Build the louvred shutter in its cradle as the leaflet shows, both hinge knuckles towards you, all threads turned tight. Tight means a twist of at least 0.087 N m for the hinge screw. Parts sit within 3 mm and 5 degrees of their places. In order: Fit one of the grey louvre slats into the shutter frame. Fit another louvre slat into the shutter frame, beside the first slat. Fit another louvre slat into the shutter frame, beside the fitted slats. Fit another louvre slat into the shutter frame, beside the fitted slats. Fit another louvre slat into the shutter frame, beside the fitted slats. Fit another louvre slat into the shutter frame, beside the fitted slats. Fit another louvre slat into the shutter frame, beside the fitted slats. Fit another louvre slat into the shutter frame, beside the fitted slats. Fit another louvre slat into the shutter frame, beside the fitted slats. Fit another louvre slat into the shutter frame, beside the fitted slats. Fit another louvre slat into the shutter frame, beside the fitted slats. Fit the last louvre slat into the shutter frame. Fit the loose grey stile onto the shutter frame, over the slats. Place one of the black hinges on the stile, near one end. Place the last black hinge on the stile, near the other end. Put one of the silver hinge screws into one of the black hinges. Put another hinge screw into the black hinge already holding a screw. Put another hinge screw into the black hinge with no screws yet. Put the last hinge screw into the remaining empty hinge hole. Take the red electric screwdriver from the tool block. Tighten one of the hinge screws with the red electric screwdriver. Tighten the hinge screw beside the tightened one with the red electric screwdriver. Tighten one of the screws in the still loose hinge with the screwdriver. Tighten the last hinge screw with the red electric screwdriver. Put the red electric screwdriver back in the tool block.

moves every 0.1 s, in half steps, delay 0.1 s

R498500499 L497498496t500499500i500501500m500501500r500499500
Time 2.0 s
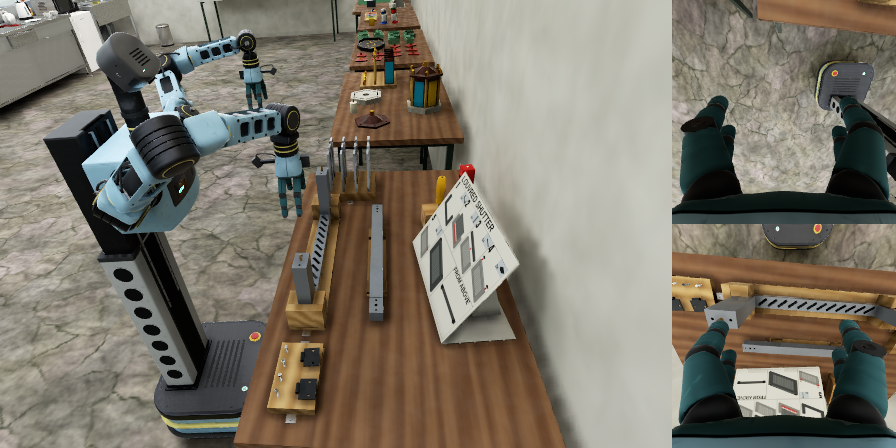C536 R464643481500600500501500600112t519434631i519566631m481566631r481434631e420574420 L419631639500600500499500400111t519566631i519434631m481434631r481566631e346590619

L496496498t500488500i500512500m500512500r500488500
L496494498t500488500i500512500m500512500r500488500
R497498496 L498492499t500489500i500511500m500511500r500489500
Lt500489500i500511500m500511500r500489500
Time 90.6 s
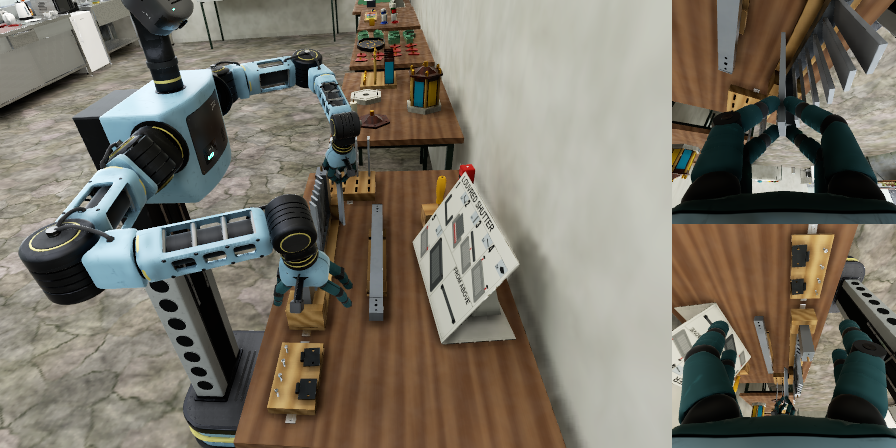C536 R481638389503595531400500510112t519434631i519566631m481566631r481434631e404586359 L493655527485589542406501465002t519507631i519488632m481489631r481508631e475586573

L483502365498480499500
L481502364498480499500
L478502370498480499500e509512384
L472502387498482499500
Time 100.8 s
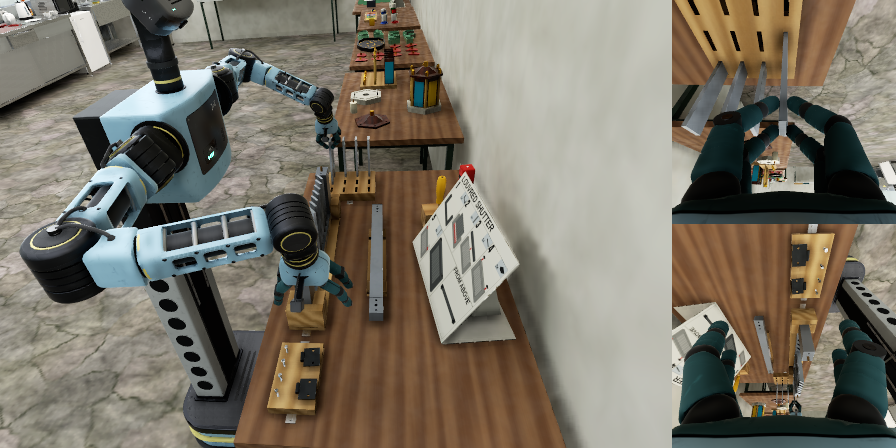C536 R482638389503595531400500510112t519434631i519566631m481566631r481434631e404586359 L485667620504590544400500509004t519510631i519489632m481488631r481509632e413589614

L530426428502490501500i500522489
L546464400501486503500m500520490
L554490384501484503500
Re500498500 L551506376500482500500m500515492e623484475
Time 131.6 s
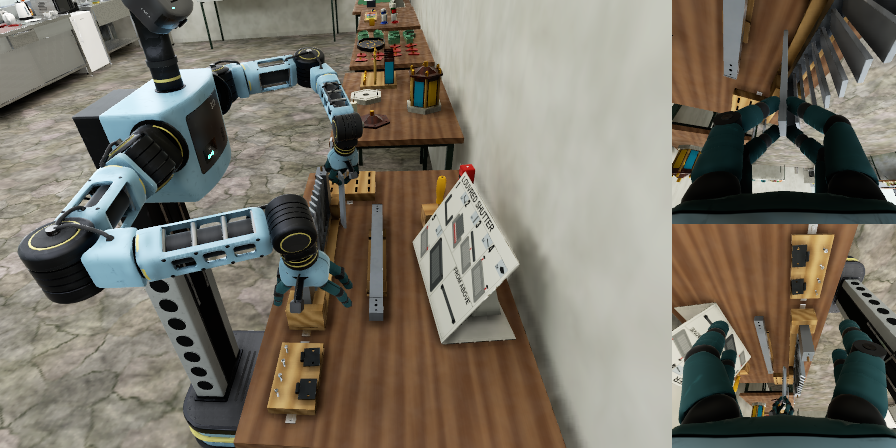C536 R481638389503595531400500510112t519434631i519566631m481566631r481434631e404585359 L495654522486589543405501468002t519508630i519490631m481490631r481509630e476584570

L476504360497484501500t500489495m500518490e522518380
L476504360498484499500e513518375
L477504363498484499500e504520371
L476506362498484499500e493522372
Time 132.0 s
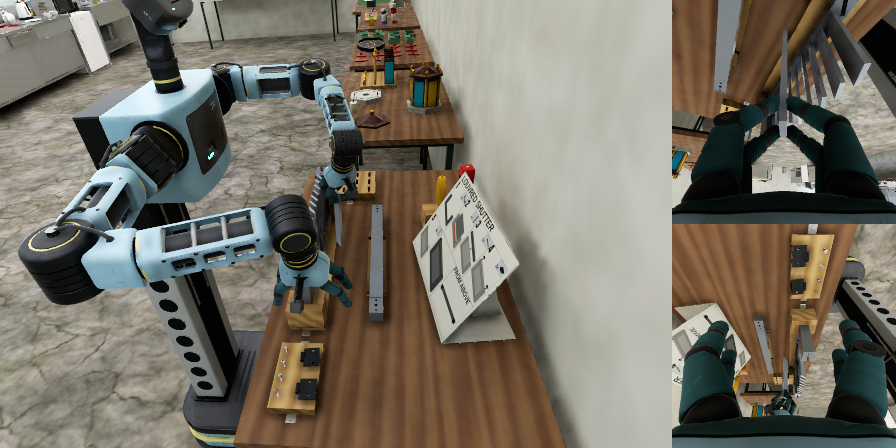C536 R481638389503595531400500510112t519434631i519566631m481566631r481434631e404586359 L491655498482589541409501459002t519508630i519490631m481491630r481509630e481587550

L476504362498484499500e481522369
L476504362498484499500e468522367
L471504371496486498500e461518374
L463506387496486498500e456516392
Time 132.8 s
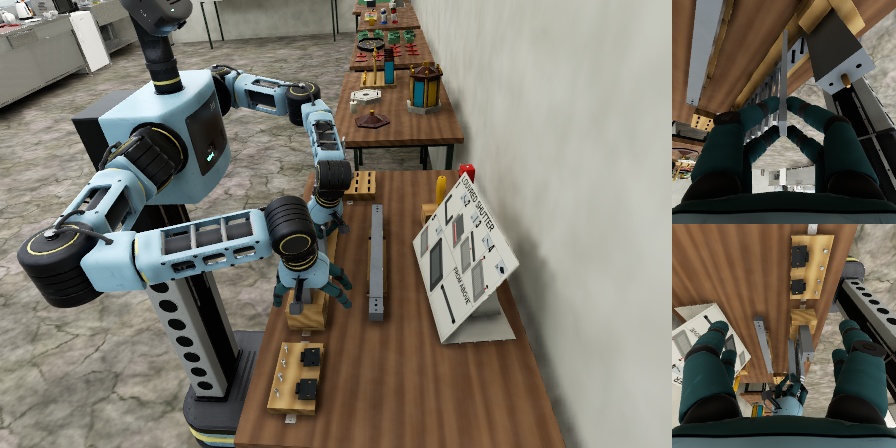C536 R481639388503595531400500510112t519434631i519566631m481566631r481434631e404586359 L479657464478591536416501446002t519508630i519490631m481491630r481509630e475593517

L418506607483500490500t500489495i500520490m500518491r500483491
L423506600486500491500e519488618
L441512576490498493500
L472524544
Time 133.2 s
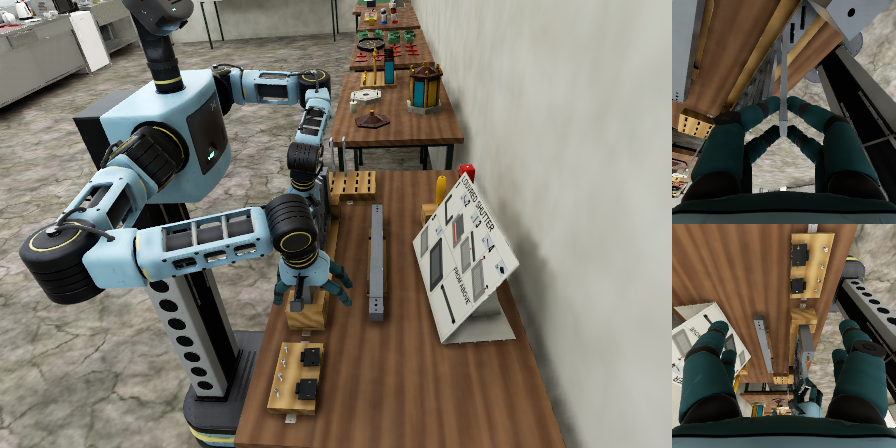C536 R481638389503595531400500510112t519434631i519566631m481566631r481434631e404586359 L467658481485595527416502446002t519509631i519490631m481491630r481509630e481591539

L494528517
L504520506501500503500t500491496i500517492m500515493r500486493
Lt500492497i500514494m500512495r500488495
hold
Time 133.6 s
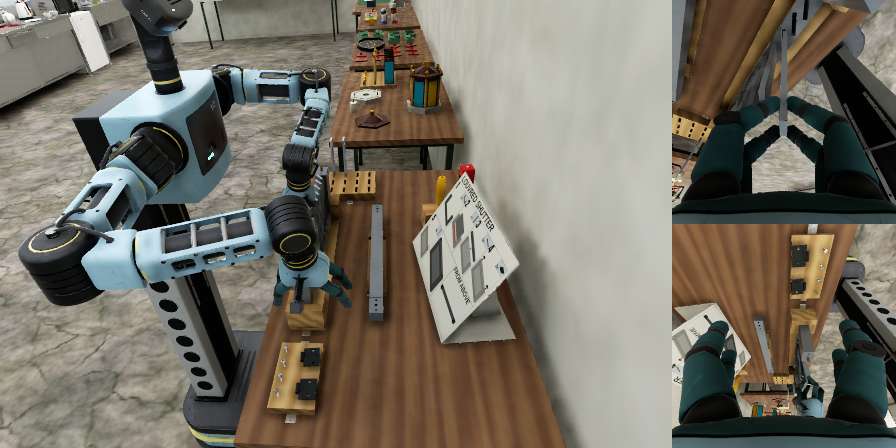C536 R481639389503595531400500510112t519434631i519566631m481566631r481434631e404586359 L465662484486596526416502446002t519509631i519490631m481491630r481509630e481592544

Lm500512494
hold
L501502503
L505508504
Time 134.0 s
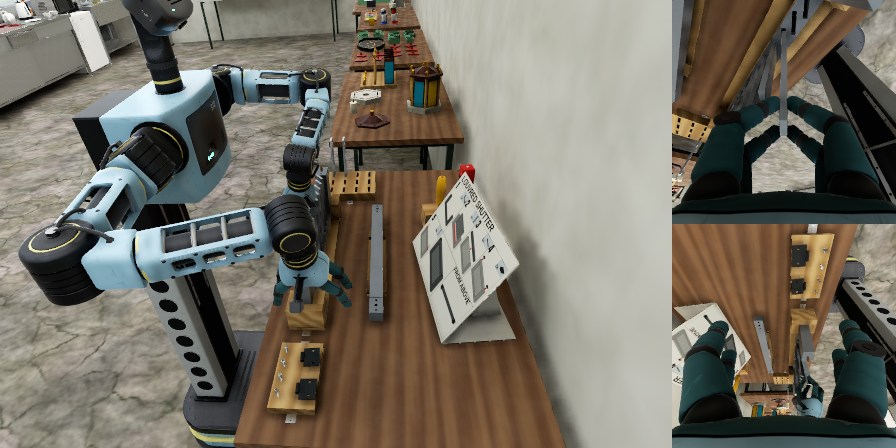C536 R481638389503595531400500510112t519434631i519566631m481566631r481434631e404586359 L465662485485595526416502446002t519509631i519490631m481490630r481509631e481592545

L505514504
L503516504
hold
L499506502
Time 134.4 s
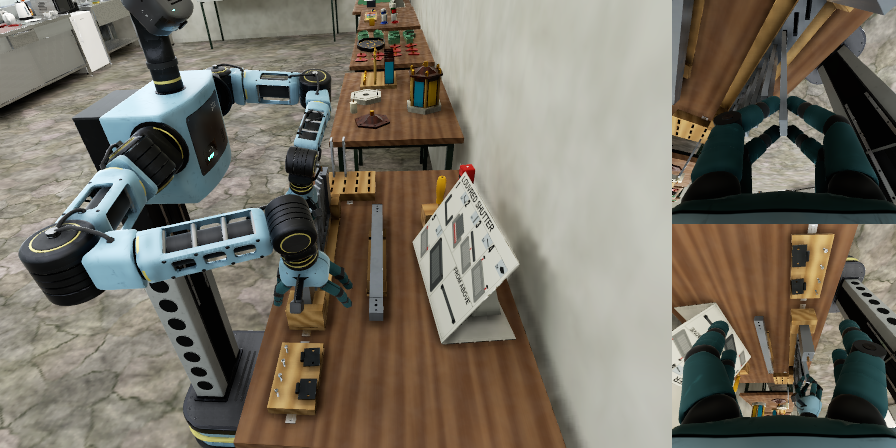C536 R481638389503595531400500510112t519434631i519566631m481566631r481434631e404586359 L466664485485595526416502446002t519509631i519490631m481490630r481509631e481593545

hold
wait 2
L497500501
L497502501
L497504501
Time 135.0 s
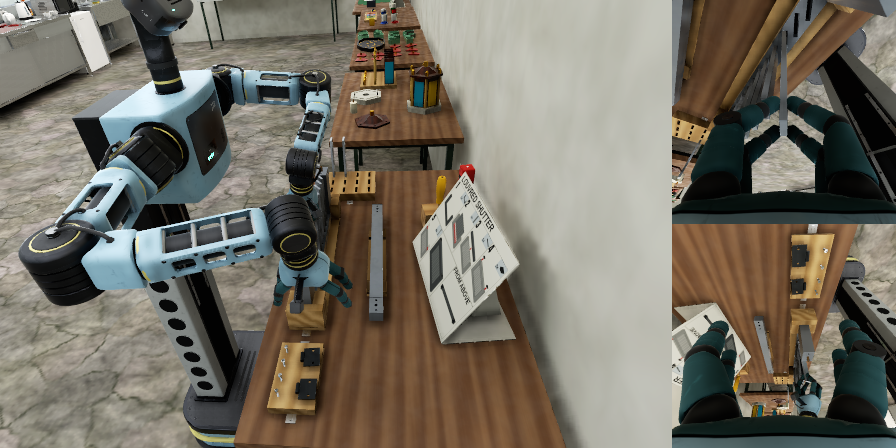C536 R481638389503595531400500510112t519434631i519566631m481566631r481434631e404586359 L466665485485595526416502446002t519509631i519490631m481490630r481509631e481594545

L496506503
L495506506
L495508506
L498508504504500502500
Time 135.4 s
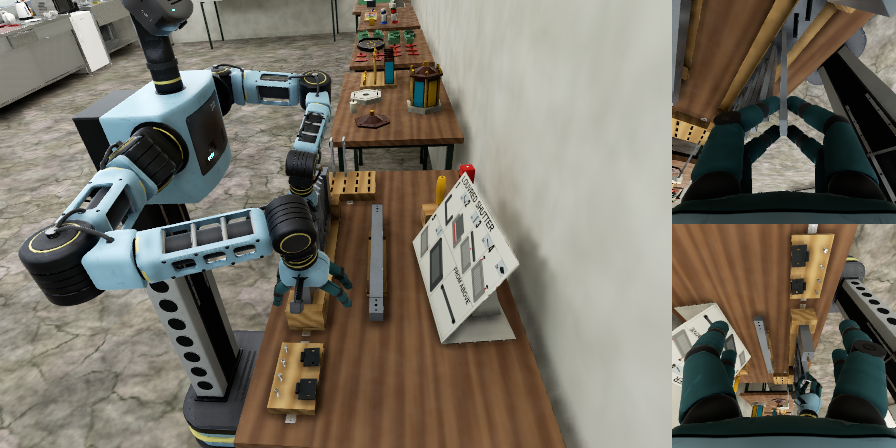C536 R481638389503595531400500510112t519434631i519566631m481566631r481434631e404586359 L466666485485595526416502446002t519509631i519490631m481490630r481509631e481594545

L505508494506500505500
L518510480514500511500
L527510466519500516500
L522508473516500512500
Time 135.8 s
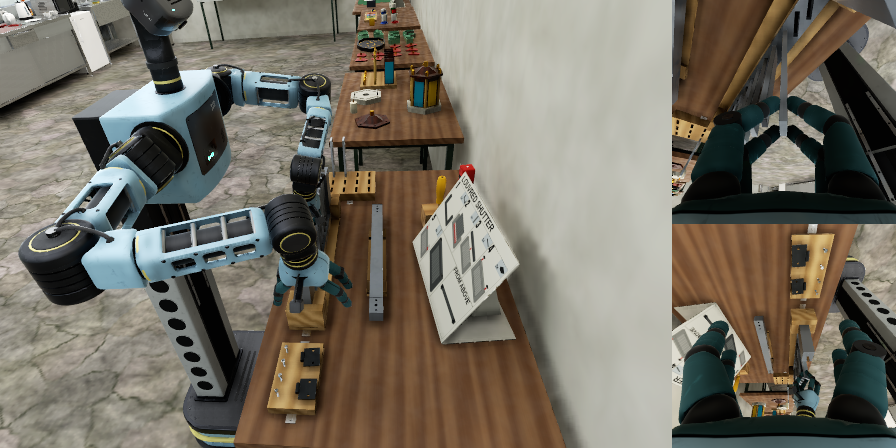C536 R481638389503595531400500510112t519434631i519566631m481566631r481434631e404586359 L468668483481593531416501446002t519509631i519490631m481490630r481509631e480595542

L510504485t499491496i501516492m501514493r501486493
Lt499489495i501518491m501516492r501484492
Lt500492496i501514493m501512494r501488494
L498498504t500492497
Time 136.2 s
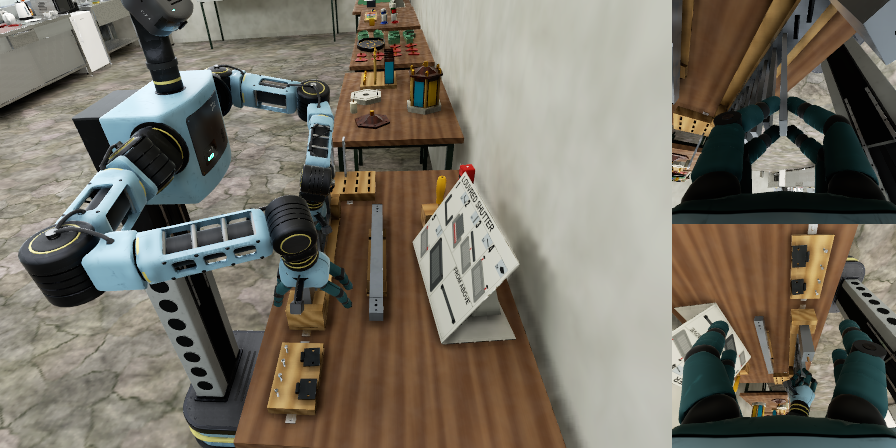C536 R481638389503595531400500510112t519434631i519566631m481566631r481434631e404586359 L470669480477590536416501446002t518509631i519490631m481490630r481509630e479597534

hold
Lt500494497i500511495m500509496r500491496
L499502497501500503500t500498499i500504499m500503499r500497499
L500504496503500504500t500501500i500499500m500499500r500501500
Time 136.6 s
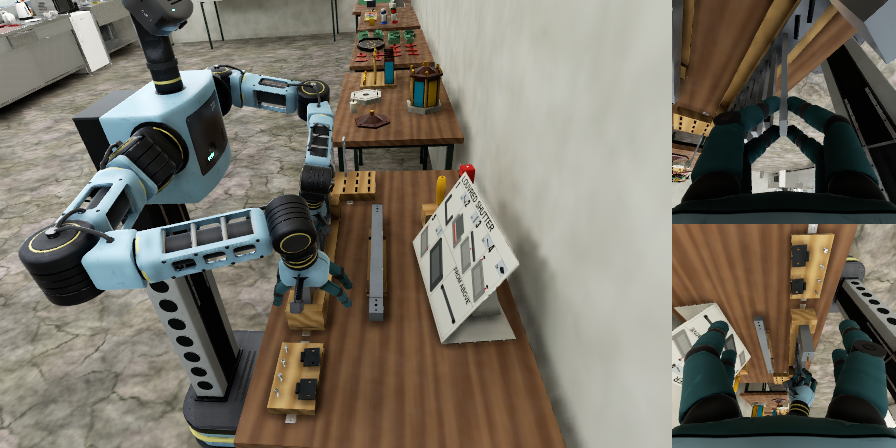C536 R481638389503595531400500510112t519434631i519566631m481566631r481434631e404586359 L470669480478591536416501446003t518509631i519490631m481490630r481509630e479597534

L500506496t500503500i500497500m500497500r500503500
L499498497t500505500i500495500m500495500r500505500
L497470501t500512500i500489500m500488500r500512500
L499440511t500510500i500491500m500491500r500510500
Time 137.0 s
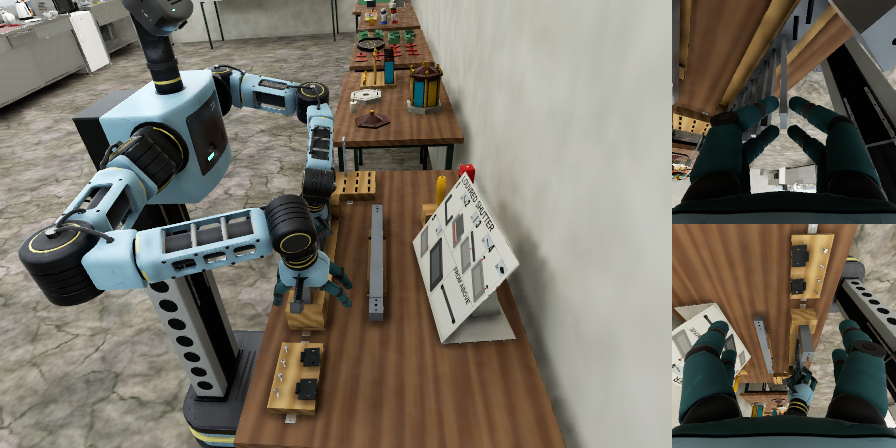C536 R481638389503595531400500510112t519434631i519566631m481566631r481434631e404586359 L470669479476590537416500446011t519514631i519486631m481486631r481513631e479598532

L505428540500504500500t500506500e511458541
L511436574500508500500i500498500e513454566
L517460608500512500500
L521482628500516500500
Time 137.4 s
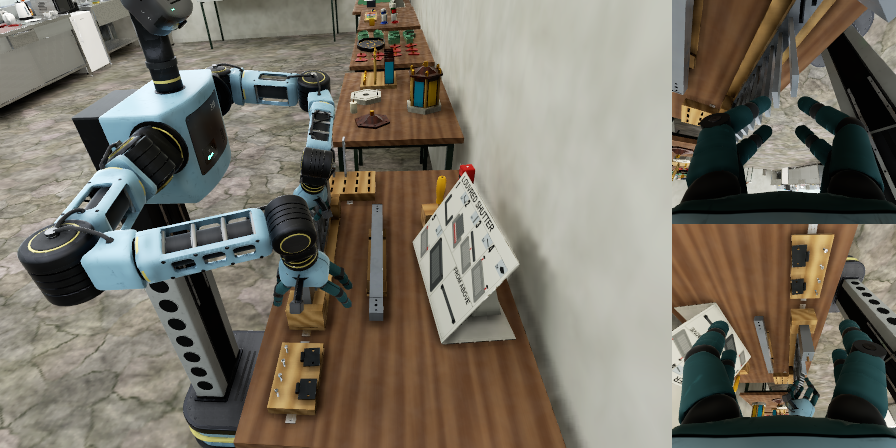C536 R481638389503595531400500510112t519434631i519566631m481566631r481434631e404586359 L471658486477590537414500448027t519522631i519479631m481478631r481522631e481592539

L523496637502518501500
L523500642502518501500
L523502642502518501500
L523502642502518501500e463482618
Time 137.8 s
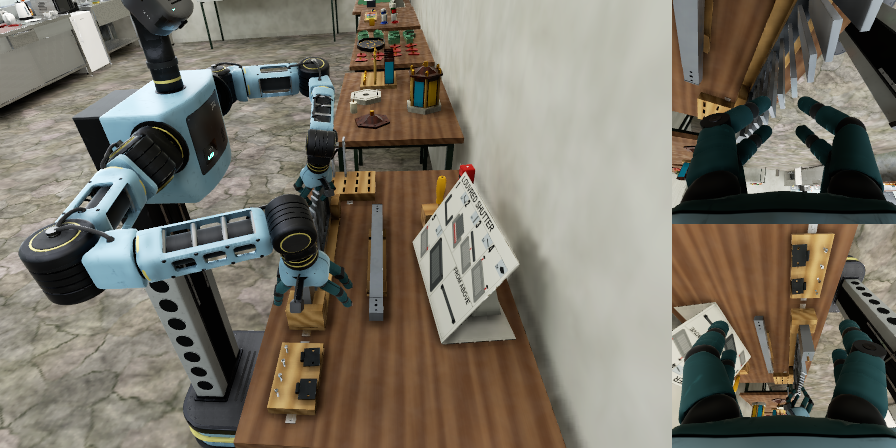C536 R481638389503595531400500510112t519434631i519566631m481566631r481434631e404586359 L476657509481590539410500457027t519522631i519479631m481478631r481522631e480588559

L521502641502518501500e453482615
L523502642502518501500e444484611
Re504494500 L523502642502518501500e435486607
L523502642503518499500e427486600
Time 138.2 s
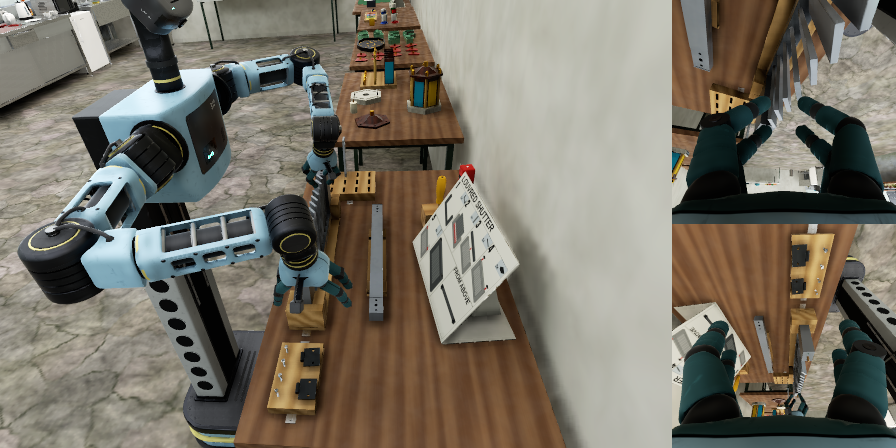C536 R481638389503595531400500510112t519434631i519566631m481566631r481434631e404586359 L480657533485590541406500467027t519522631i519479631m481478631r481522631e472585579

L523502642503518499500
L523502642503518499500
L523502642502518501500
L522502644502520501500
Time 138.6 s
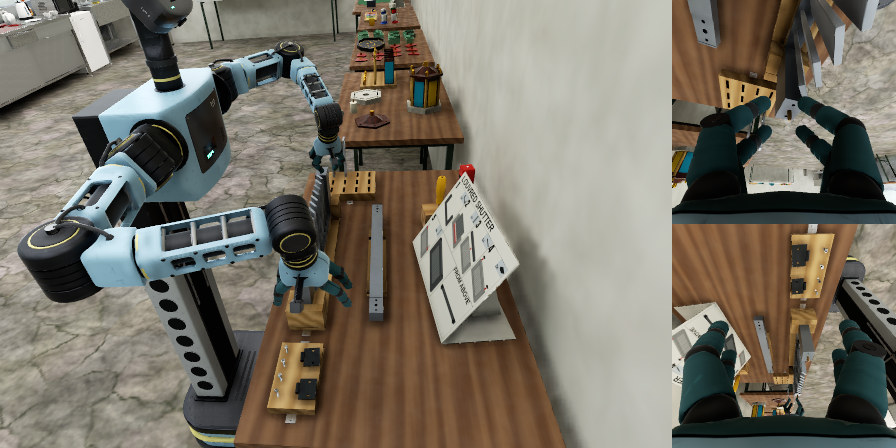C536 R481638389503595531400500510112t519434631i519566631m481566631r481434631e404585359 L484658556490590542403500477027t519522631i519479631m481478631r481522631e459584596

L522502644502520501500
L522502644503520499500
L523502642503518499500
L523502642503518499500
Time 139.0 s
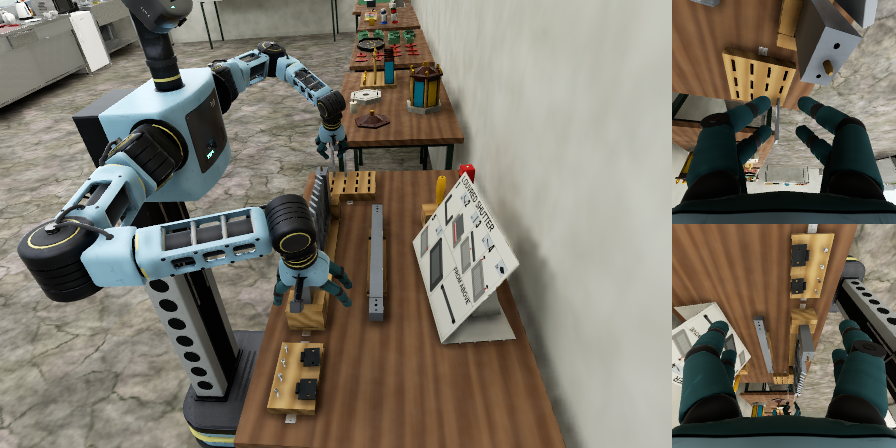C536 R481638389503595531400500510112t519434631i519566631m481566631r481434631e404585359 L489658580494590543401500488027t519522631i519479631m481478631r481522631e442585607

L523502642503518499500
L523502642503518499500
L522502644503518499500
L523504642503518499500e455512510
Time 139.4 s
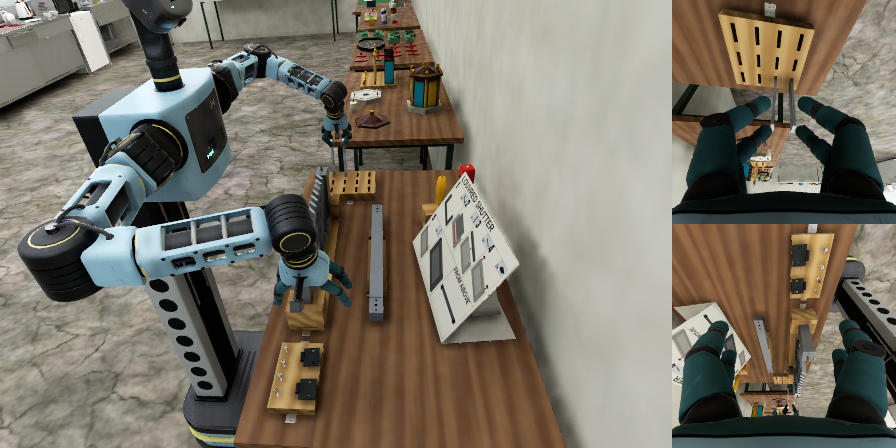C536 R481638389503595531400500510112t519434631i519566631m481566631r481434631e404585359 L493658604499590543400500498027t519522631i519479631m481478631r481522631e429587612

L522516639503518499500
L519532631503516499500
L513548606
L507554577
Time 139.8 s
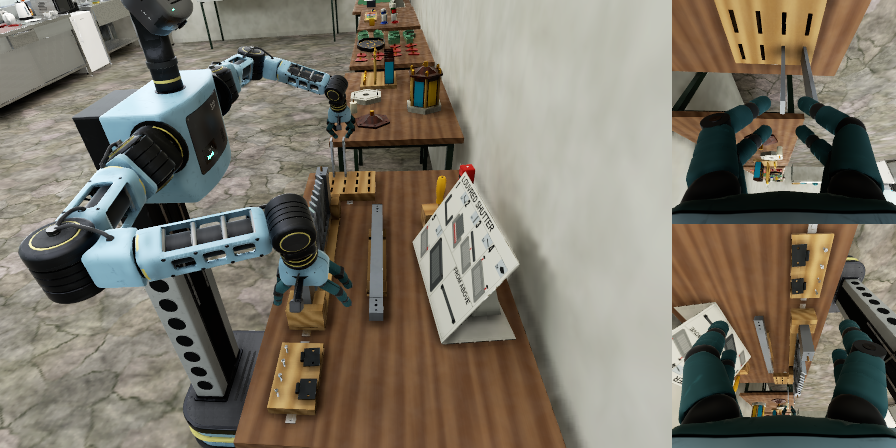C536 R481638389503595531400500510112t519434631i519566631m481566631r481434631e404586359 L497662627503590544400500507027t519522631i519479631m481478631r481522631e423588613

L502540543
L499520520501502498500
hold
hold
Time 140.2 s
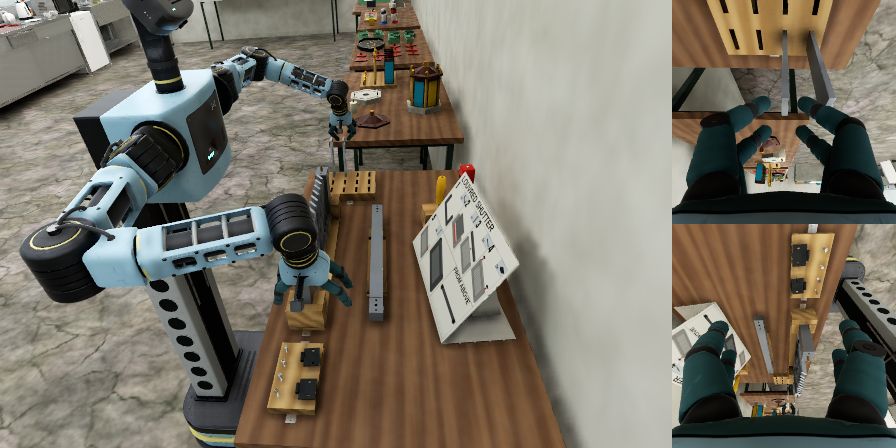C536 R482638389503595531400500510112t519434631i519566631m481566631r481434631e404586359 L498668634504590544400500509027t519522631i519479631m481478631r481522631e425589613

hold
L498500499
L498500499
L499500497
L497500496
hold
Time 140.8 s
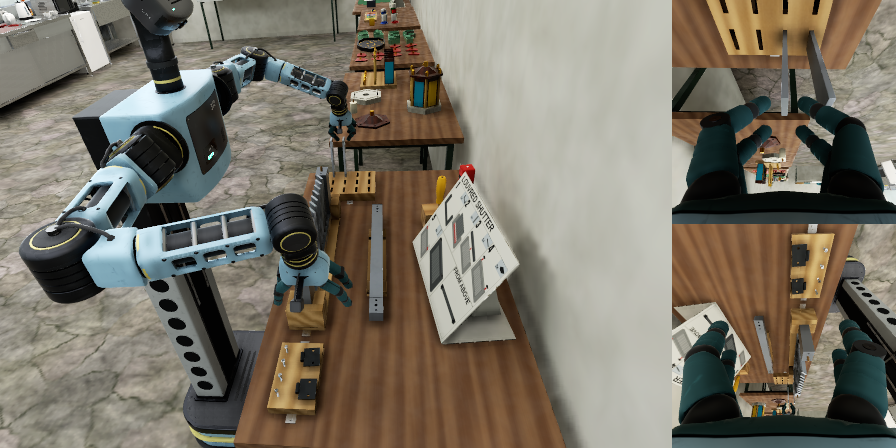C536 R481638389503595531400500510112t519434631i519566631m481566631r481434631e404586359 L498668634504590544400500509027t519522631i519479631m481478631r481522631e425589613

hold
hold
L498516499t500495500i500505500m500504500r500496500
L498530499
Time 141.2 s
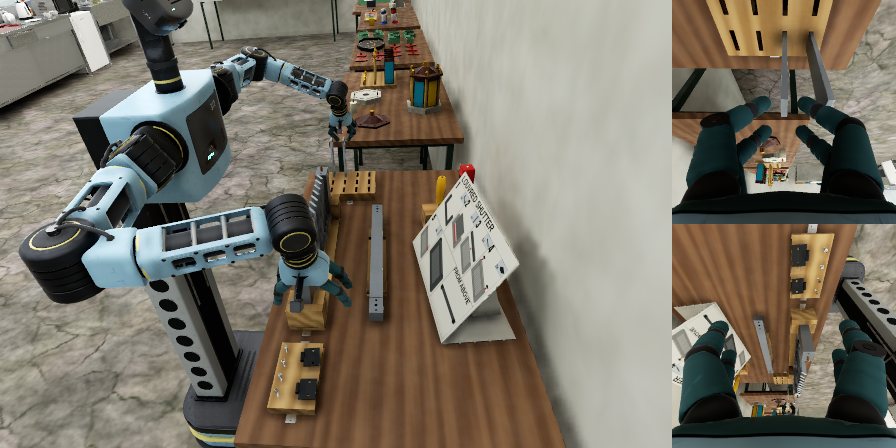C536 R481638389503595531400500510112t519434631i519566631m481566631r481434631e404586359 L498668634504590544400500509026t519522631i519479631m481478631r481522631e425589613

L498538499t500495500i500505500r500496500
L498532499t500495500i500505500m500504500r500496500
L498520499t500495500i500505500m500504500r500496500
L498510499t500495500i500505500r500496500
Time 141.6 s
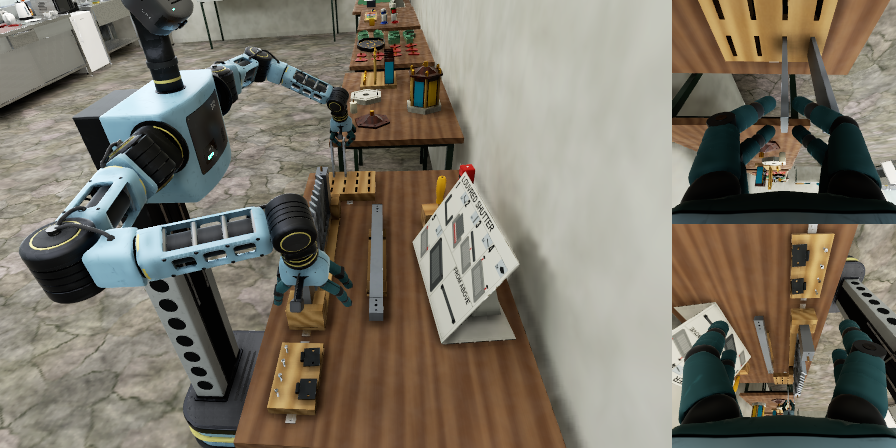C536 R481638389503595531400500510112t519434631i519566631m481566631r481434631e404586359 L498674634504590544400500509013t519515631i519485631m481483631r481517631e428589612

Lt500495500i500505500m500504500r500496500
Lt500495500i500505500m500504500r500496500
Lt500497500i500503500r500496501
L498494499t500501500i500500499m500504501r500496501
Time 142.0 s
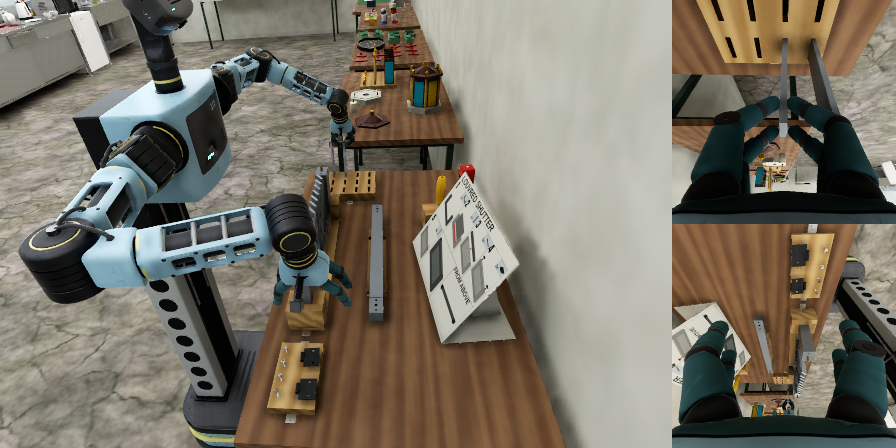C536 R481638389503595531400500510112t519434631i519566631m481566631r481434631e404586359 L498675634504590544400500509005t518510632i519489632m481487631r481512631e428590612

L498468499i500500499m500504500r500495500
L498434499t500500499m500502500r500494499
L496398494t500493498i500509497m500506497r500493497
L498382481t500489496i500516494m500513494r500486493
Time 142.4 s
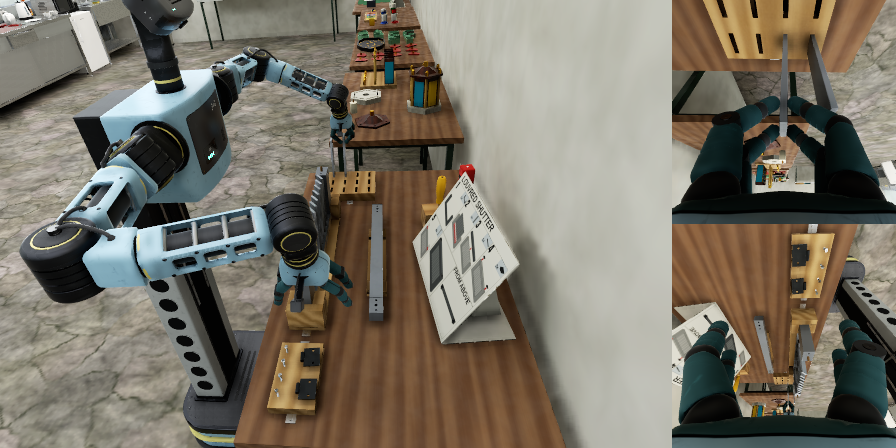C536 R482638389503595531400500510112t519434631i519566631m481566631r481434631e404586359 L498669634504590544400500509006t518511631i519488631m481488632r481510632e426589613

L499400446500496500500t500486494i500521490m500520490r500481489
L503432411500490500500
L504468380501486503500
L505492365501484503500
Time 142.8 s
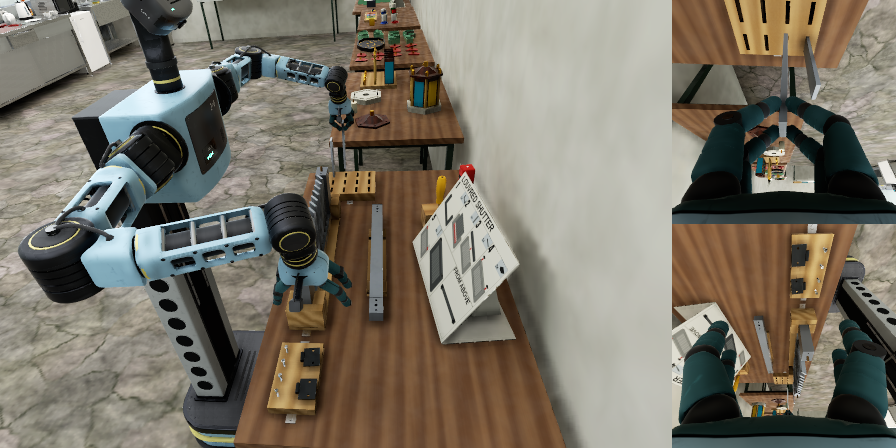C536 R481638389503595531400500510112t519434631i519566631m481566631r481434631e404586359 L498653624504590544400501506002t518509631i519490631m481489631r481508631e422588613

L504504358499484502500m500518491r500482491
L502508357500484500500
Re498500499 L501508356500484500500e582492473
L499508355500484500500e590490466
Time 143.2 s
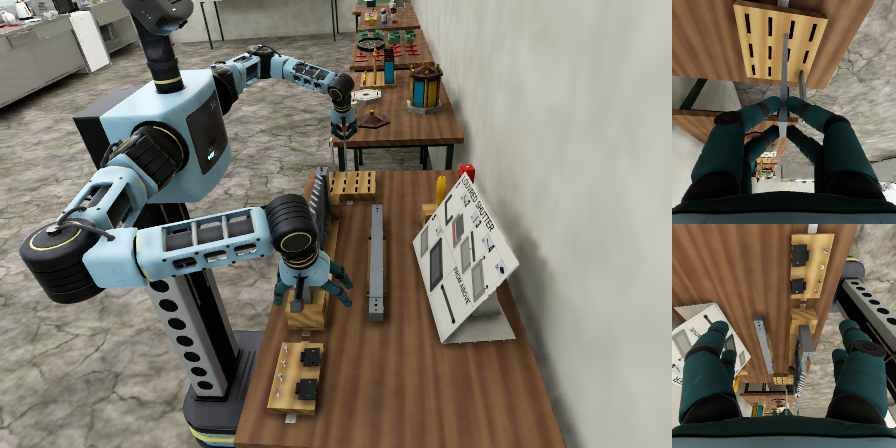C536 R481638389503595531400500510112t519434631i519566631m481566631r481434631e404586359 L499654600499589545400500497002t518509631i519490631m481490631r481508631e432588611

L496506356498484499500e591490457
L490506355497484501500e590494452
L484504357497484501500
L483502356497484501500
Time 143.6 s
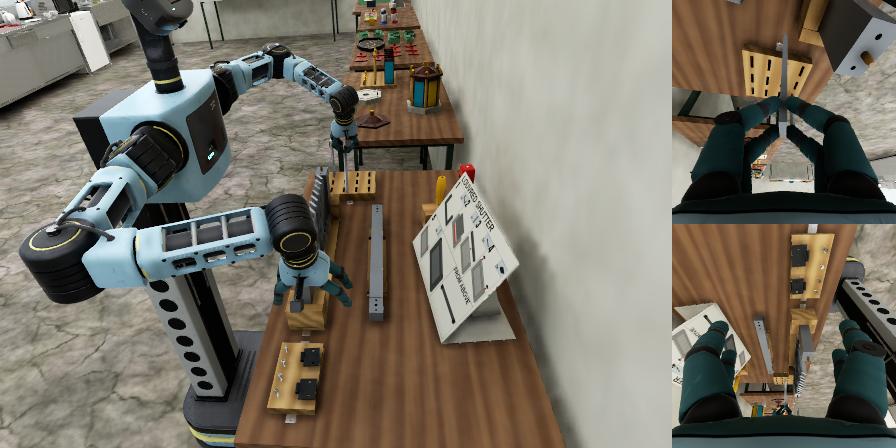C536 R481638389503595531400500510112t519434631i519566631m481566631r481434631e404586359 L499655576495589544401501488002t518509631i519490631m481490631r481508631e447586605

L482502358500484500500
R497498501 L483502356500484500500
L481502355498484499500e583504411
L481502355497484501500
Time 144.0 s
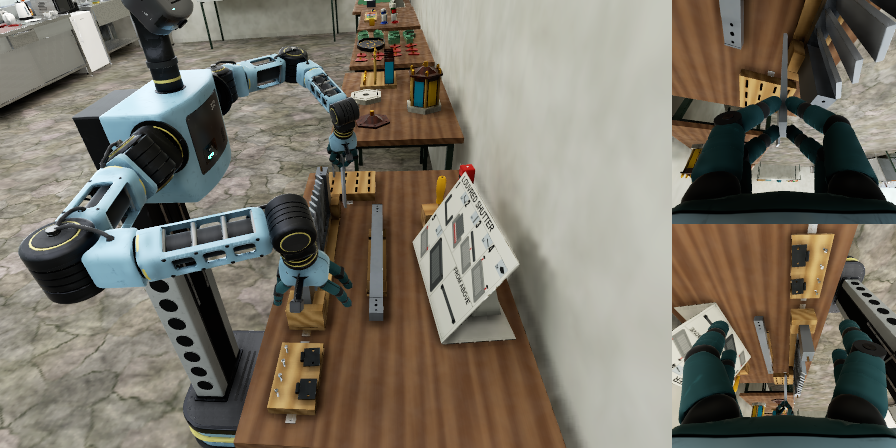C536 R481638389503595531400500510112t519434631i519566631m481566631r481434631e404586359 L496655549491589544403501478002t518509631i519490631m481490631r481508631e465587590

L480502357497482501500
L480500357497482501500e562502390
L480502357498484499500e554494384
L482502358498484499500e545500375
